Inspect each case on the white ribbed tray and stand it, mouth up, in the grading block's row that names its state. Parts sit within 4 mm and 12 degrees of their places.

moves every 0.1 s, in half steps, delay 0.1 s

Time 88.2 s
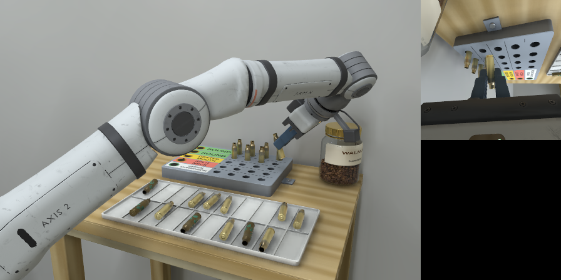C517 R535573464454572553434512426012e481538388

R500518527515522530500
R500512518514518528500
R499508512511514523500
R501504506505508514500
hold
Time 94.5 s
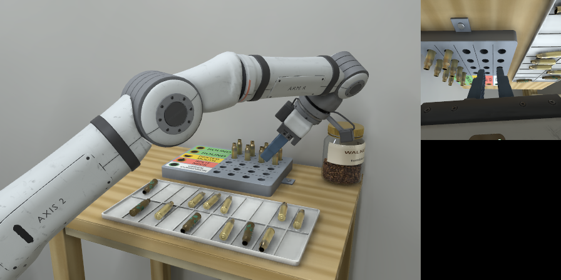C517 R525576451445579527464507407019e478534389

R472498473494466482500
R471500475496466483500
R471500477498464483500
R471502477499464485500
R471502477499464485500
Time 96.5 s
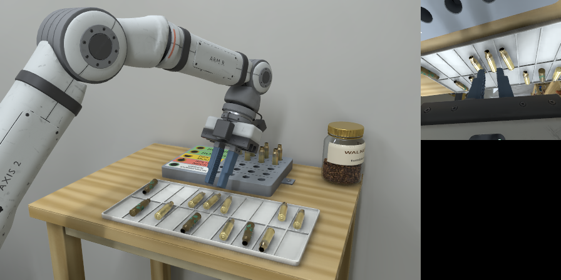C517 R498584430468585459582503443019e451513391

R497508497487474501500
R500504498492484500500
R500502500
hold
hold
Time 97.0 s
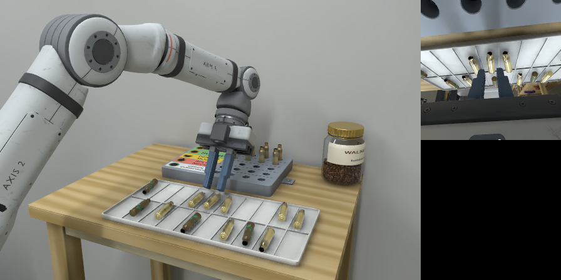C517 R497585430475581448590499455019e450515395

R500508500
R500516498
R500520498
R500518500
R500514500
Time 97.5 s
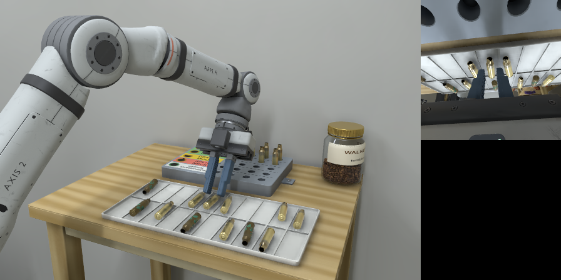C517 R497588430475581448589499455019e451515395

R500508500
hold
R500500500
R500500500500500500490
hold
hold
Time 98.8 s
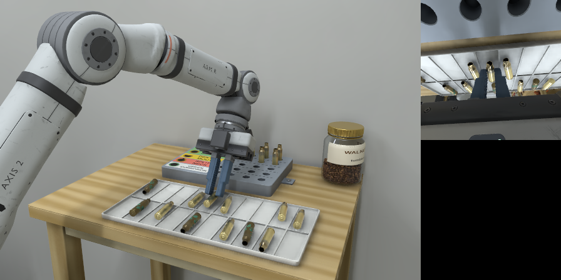C517 R497588430476585453590501457012e450514394

R506464518539490493500
R508460527541488493500
R510462535539488493500
R513468542539488493500
R514474546541490493500
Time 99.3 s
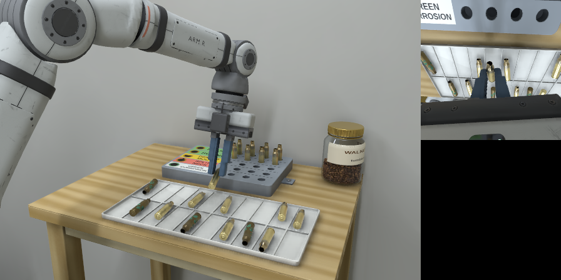C517 R499579436485597482594509468012e443505384

R515478549541490493500
R515484551541488493500
R515488551539488493500
R514492553539490493500
R512494552541490493500
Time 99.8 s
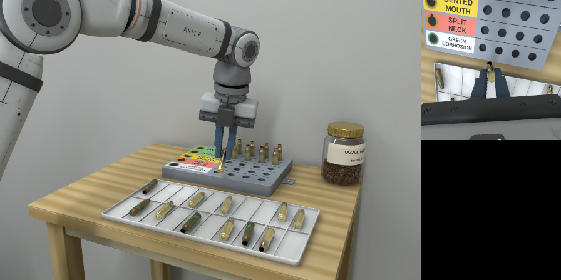C517 R503575449491598516598512481012e440502379

R512498554541488493500
R512500552539488493500
R512504552539488493500
R510506552541490493500
R507508549541488493500
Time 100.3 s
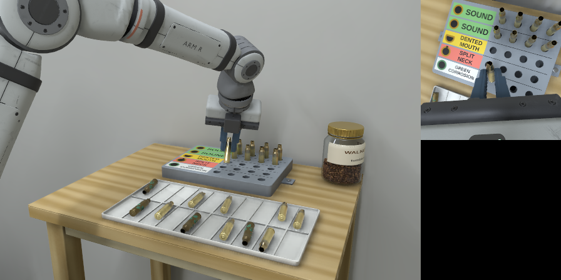C517 R506575463493587548599510496012e441501377

R503510546541488493500
R501512537541488493500
R502512527539490493500
R502508519534490494500
R499504514530492495500
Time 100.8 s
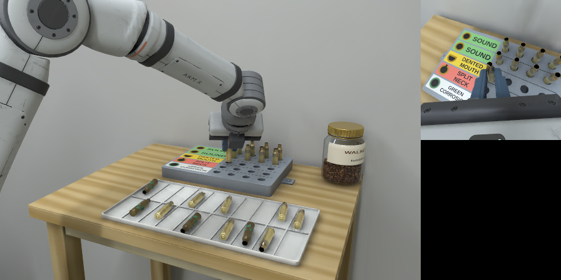C517 R507578473492566575600503508012e444503377

hold
R500500502506498499500
hold
hold
hold
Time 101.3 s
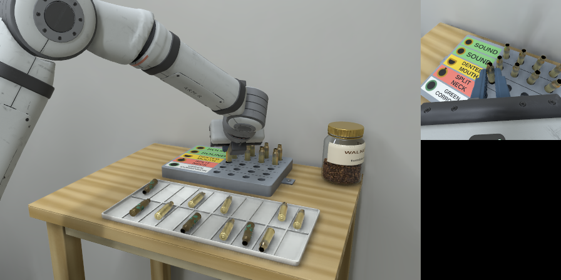C517 R507578474491558581599501511012e446503377

R498504500
R500508500
R500510500
R500510498
R500510498
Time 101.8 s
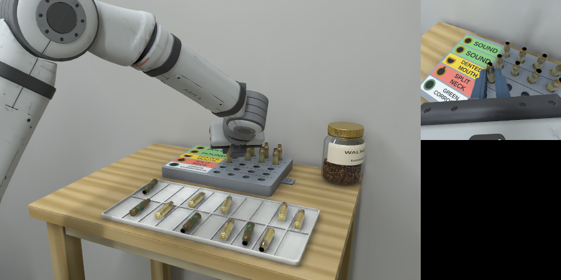C517 R507580474491558581599501511012e446504377

R500510500
R500510500
R498510500
R500510500
R500508500
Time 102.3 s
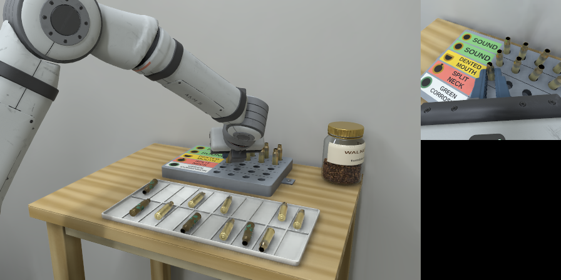C517 R507583474491558581599501511012e447504378

R500508500
R498506500500500500507
hold
hold
hold
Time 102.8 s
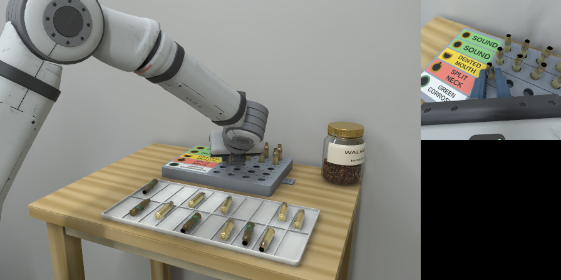C517 R507584474491558581599501511018e448505378

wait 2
R502494492496502499500
R502490484490502500500
R500486475477504501500
R501484471467506502500
R500484465460508503500
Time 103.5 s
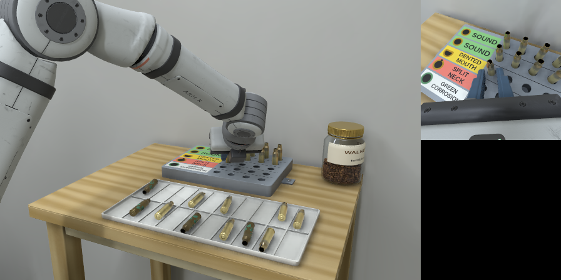C517 R507583471492564576600502510019e446503377

R500484457460508503500
R499484451460508503500
R498486446458508502500
R498490446458508502500
R496492446458508502500
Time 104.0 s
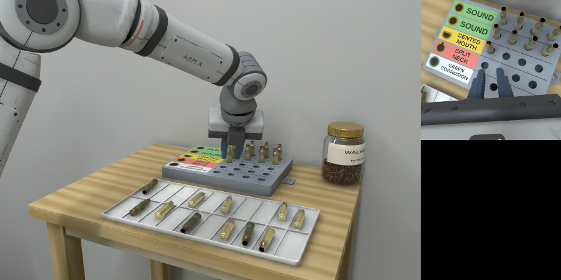C517 R507579460494586550600506501019e441501375

R496496446460506505500
R494498447460506505500
R496500448460508503500
R494500447458508502500
R494502447458506502500
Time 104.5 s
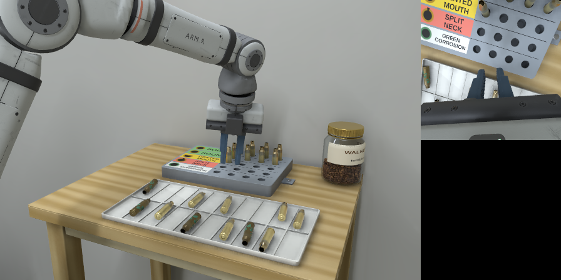C517 R506577446494598517599508492019e441501377

R494508447458506502500
R494512447460508503500
R494514449460508503500
R495518453460508505500
R495522462460506505500
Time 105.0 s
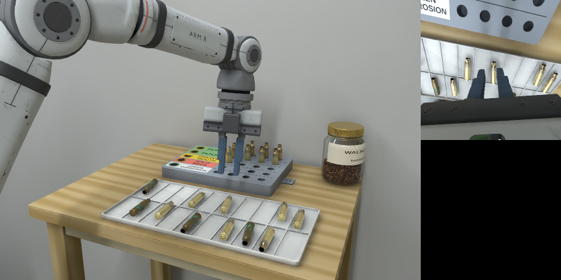C517 R505579433491598482598506483019e443504381

R496524472460506503500
R498522483460506503500
R498518491462506503500
R499514496470506503500
R499506498484504500500
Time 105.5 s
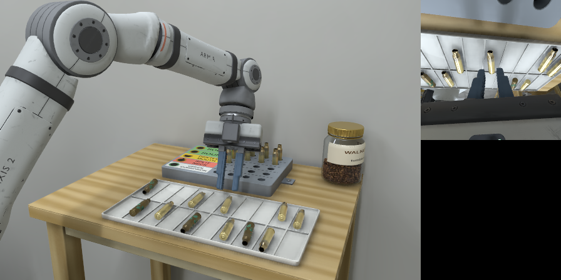C517 R504584426486586450597502476019e449511391

hold
hold
hold
R500510500
R500516500
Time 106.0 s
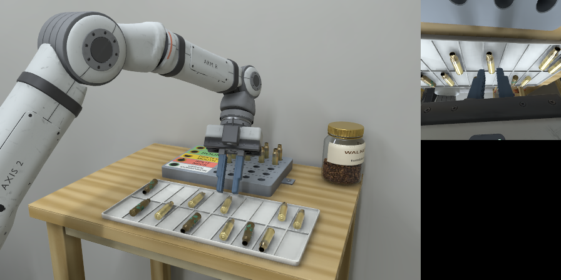C517 R504585426485582444597500474019e450514394

R500520500
R502520500
R500516500
R500508500
hold
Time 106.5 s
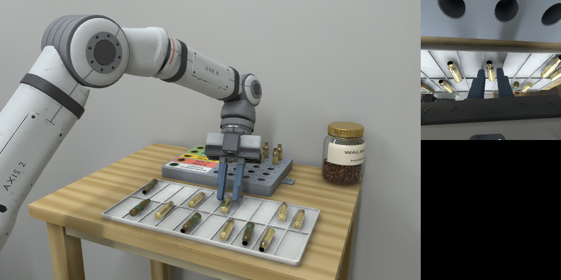C517 R504590426485582444597500474019e451515395

R500500500500500500490
hold
hold
hold
hold
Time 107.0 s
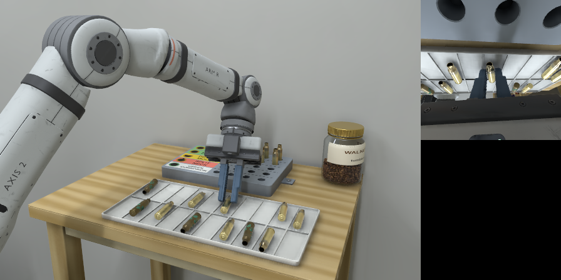C517 R504590426485582444597500474013e451515395

hold
R500490500506498499500
R500482502513498499500
R501472504525496498500
R504468509533494498500
R506462518540492497500
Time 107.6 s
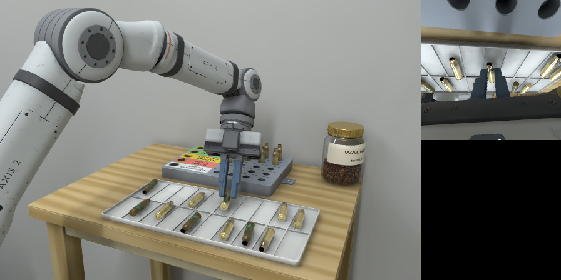C517 R504587427487586452597501476012e449512391

R508460527540492497500
R512464536540492497500
R515468541540492497500
R516474545540494497500
R515478549540494497500
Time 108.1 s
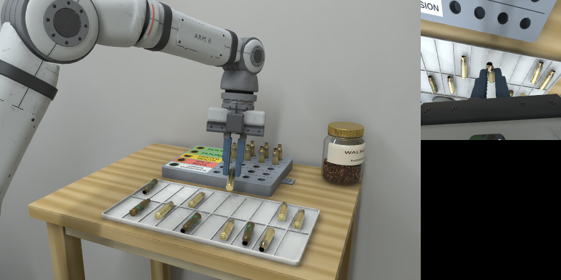C517 R507578434491598483599506484012e444505382

R515484551540492497500
R515488551542492498500
R515492551542494498500
R514494553540494497500
R514496555540492497500
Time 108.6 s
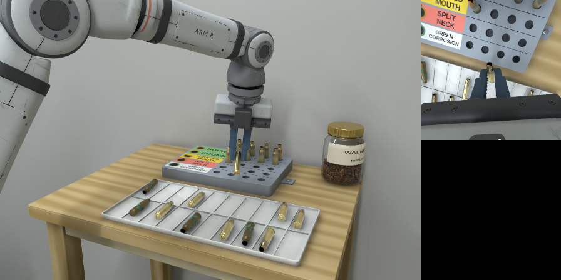C517 R511575447493598519599508493012e443503378

R514500555540492497500
R514504555540494497500
R512506552540494497500
R509510547542492498500
R506510545542492498500
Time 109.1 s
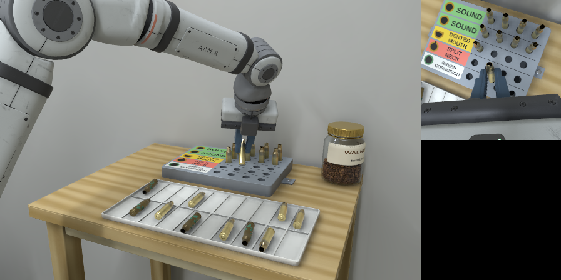C517 R514575461494586551600506502012e446503377

R501510537540492497500
R501510529540494497500
R500508518536494496500
R499506512530496497500
R498502508517496498500
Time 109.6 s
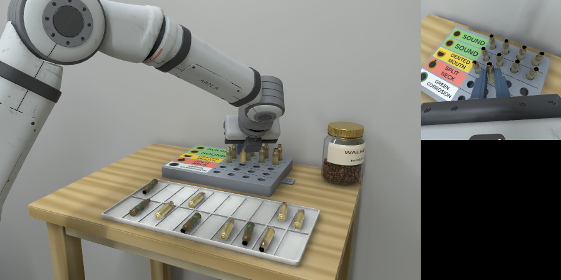C517 R515578470492564577600502510012e449505376

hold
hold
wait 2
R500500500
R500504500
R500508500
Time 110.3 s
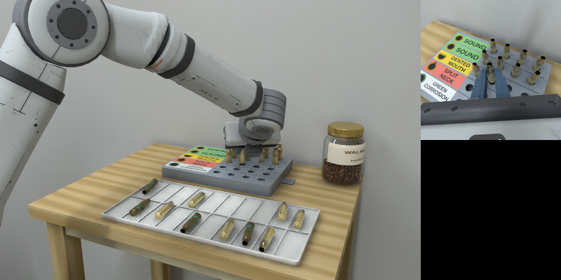C517 R515578471491558581599500511012e450505376

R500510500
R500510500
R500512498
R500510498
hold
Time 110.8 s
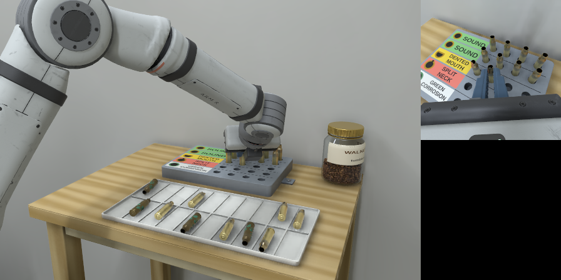C517 R515581471491558581599500511009e451506377

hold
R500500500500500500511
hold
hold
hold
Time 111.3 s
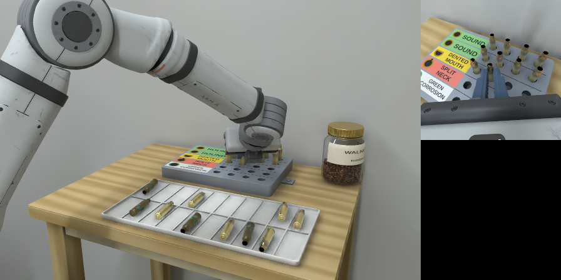C517 R515581470491558581599500511009e451506377

hold
hold
R500494492496502501500
R500488484489502502500
R499482471477504503500
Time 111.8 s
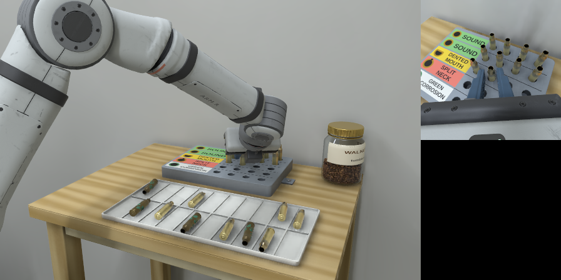C517 R515581470491559580599501511020e451506377

R499482461467506502500
R498480446460508503500
R495480435460510503500
R492484428458510504500
R490488428458510504500
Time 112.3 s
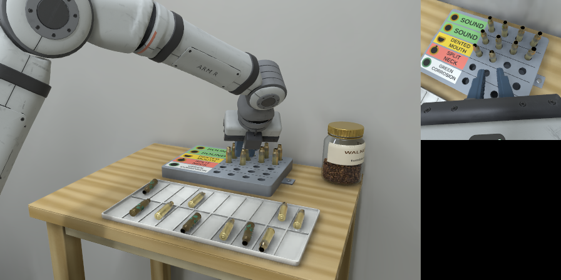C517 R515577459493578562600505504020e445502373

R489492425460508505500
R487496425460508505500
R486498423460508505500
R485500424458508504500
R485504425458508504500
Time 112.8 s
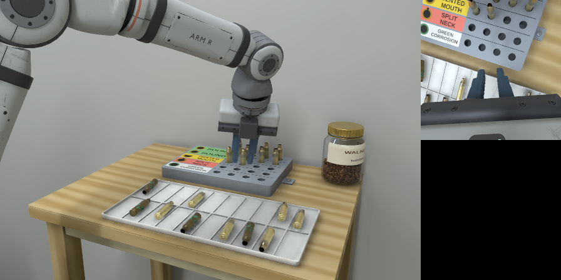C517 R512574439494595531599509494020e440499370

R485508426458508504500
R482510428460508505500
R480512427460508505500
R482514428460508505500
R484518428460508505500
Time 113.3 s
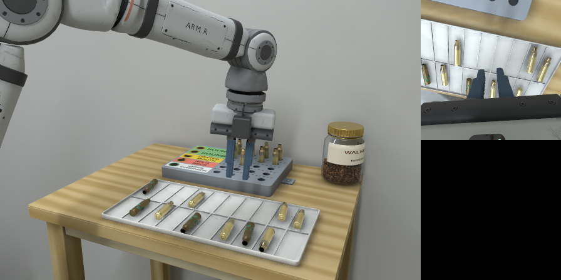C517 R508576420491600496598508483020e439499370

R485522435460508505500
R485526443458508504500
R488526456458508504500
R493526470460508505500
R496522483464508504500
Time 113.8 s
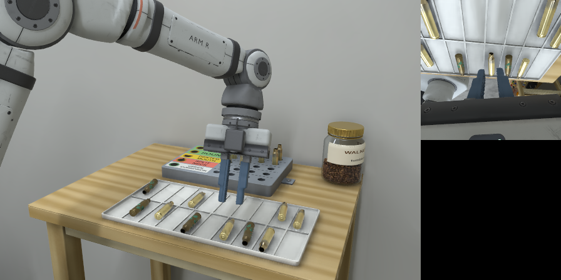C517 R504581405486592462596504473020e441500373

R498518491470508503500
R499510498483504502500
hold
hold
hold
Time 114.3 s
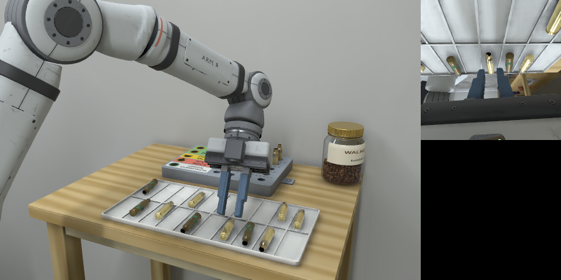C517 R504585402482581445595500468020e446505380

R500508500
R499516498
R499522498
R500520500
R500514500
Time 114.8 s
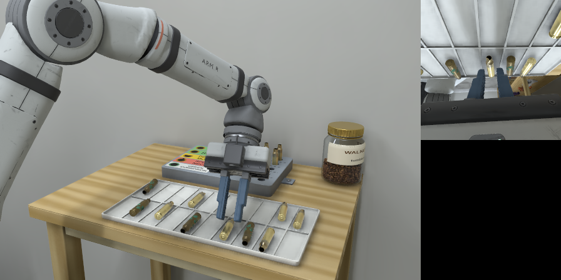C517 R503588402482581445595500469020e447505380

R500508500
hold
hold
R500500500500500500490
hold
hold
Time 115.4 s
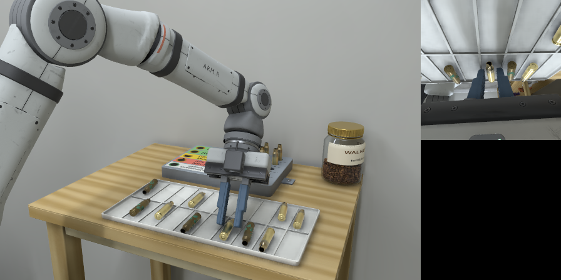C517 R503590402482582445595500469020e447506381

hold
hold
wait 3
R500490502506500499500
R501480504513498497500
R504468509526494496500
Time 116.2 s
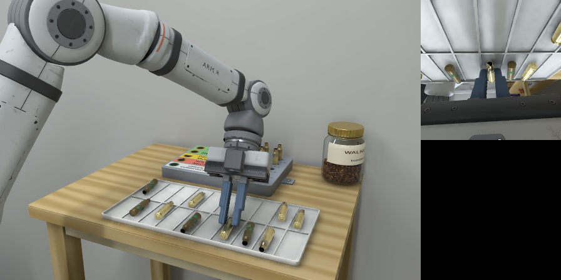C517 R504589402482583447595501469013e447505380

R508464518534492496500
R513458534540492497500
R519460550540492497500
R523464561540490495500
R523472567540490495500
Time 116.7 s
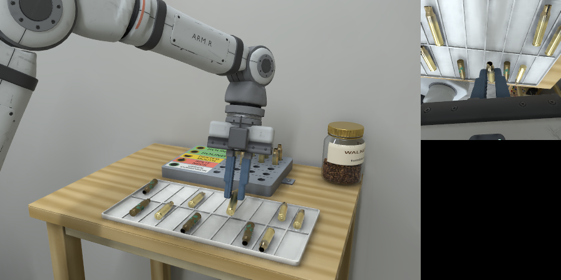C517 R507580411488596474597506476013e441500373

R525478570540492495500
R527482570540492497500
R527486570540492497500
R524490572540492495500
R524494572540492495500
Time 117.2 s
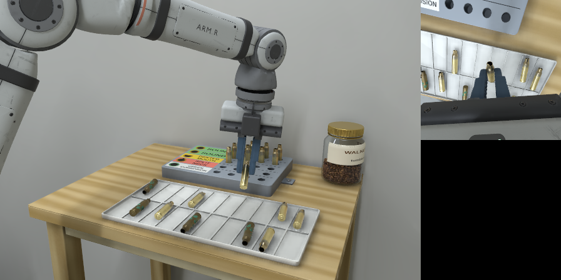C517 R513575429492599508599509487013e442500372

R524496572540492495500
R524498572540492495500
R522500573540490495500
R521502575540490495500
R520506573540492497500
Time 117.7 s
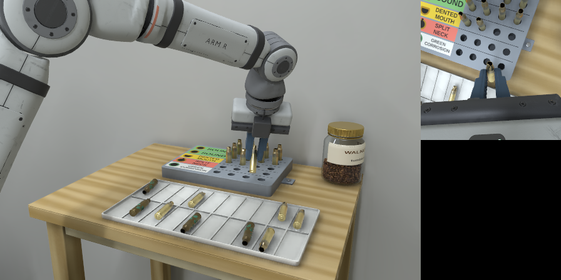C517 R519574447494591542600508498013e446502373

R517508568540492497500
R512512560540492495500
R510512552542492496500
R505512540540492497500
R501512529536492496500
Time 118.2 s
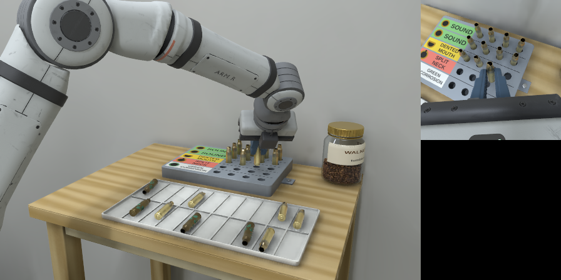C517 R523577463493571570600503507013e451506375

R500508518530494497500
R500504510519496498500
hold
hold
hold
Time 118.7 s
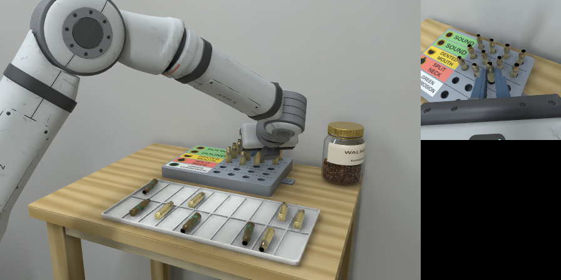C517 R523578467491558581599500511013e455508376

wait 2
R498504500
R499508498
R500512498
R500512500
R500512500
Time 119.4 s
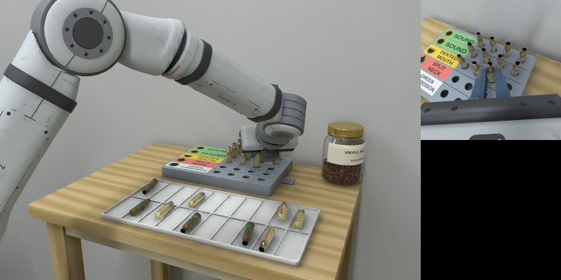C517 R523579466491558581599500511013e455508376

R498512500
R500512498
R500510500
R500510500
R500510500
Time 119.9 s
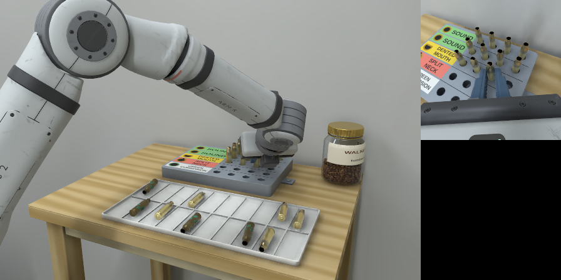C517 R523583466491558581599500511013e456509376

R500508500
R500506500500500500507
hold
hold
hold
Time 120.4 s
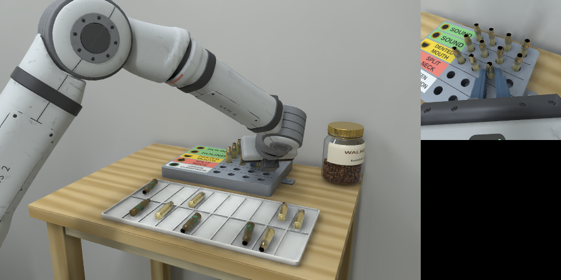C517 R523585467491558581599500511018e457509377

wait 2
R500494492496502501500
R499490485487504501500
R495484476477506503500
R490484473466508504500
R486482466462510505500
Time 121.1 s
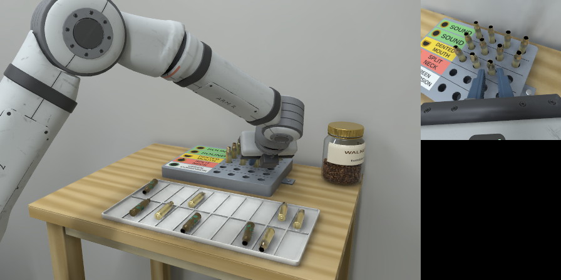C517 R523583464492564576600502509020e454508376

R476482461459510507500
R471484458459510507500
R467486459459512507500
R464490461460512505500
R462492460460510505500
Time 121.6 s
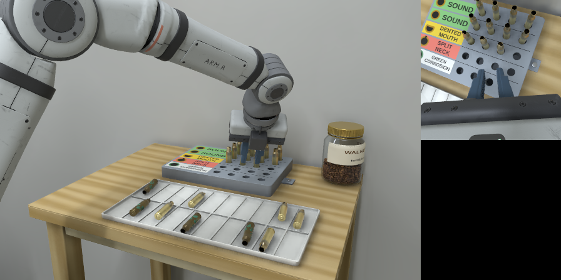C517 R517579454494586550600509497020e446503374

R460494462459510507500
R459496464459510507500
R457500465459510507500
R457502465459510507500
R457504465459510507500
